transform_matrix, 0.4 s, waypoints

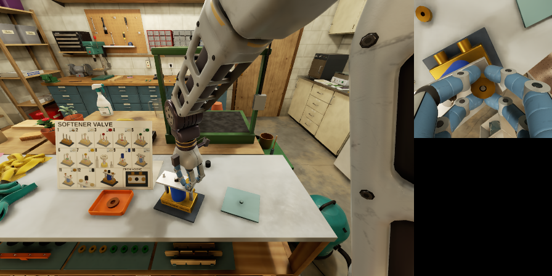R 644 250 151, 1 0 -100, -69 -72 -1, 3, tips 19 -10 146, 18 9 146, -18 9 146, -18 -7 147. Camera 288 190 551, 84 0 -54, 0 -100 0
matrix: 0.720 -0.694 0.006 0.644 -0.694 -0.720 0.002 0.250 0.002 -0.006 -1.000 0.151; gripper: 0.003; thumb: 0.019 -0.010 0.146; index: 0.018 0.009 0.146; middle: -0.018 0.009 0.146; ring: -0.018 -0.007 0.147

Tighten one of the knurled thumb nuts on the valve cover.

matrix: 0.812 -0.584 0.005 0.644 -0.584 -0.812 0.003 0.250 0.002 -0.005 -1.000 0.151; thumb: 0.018 -0.010 0.146; index: 0.019 0.009 0.146; middle: -0.017 0.008 0.146; ring: -0.018 -0.008 0.147
